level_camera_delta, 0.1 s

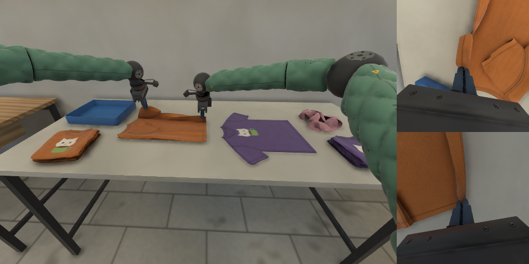R 23 394 795, 1 95 30, 3 -30 95, 3. L -291 349 818, 1 95 31, -3 31 -95, 3. Base. Camera 443, 0 53 85, 100 0 0

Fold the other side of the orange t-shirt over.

R499499493506500500498 L499498474505500499498
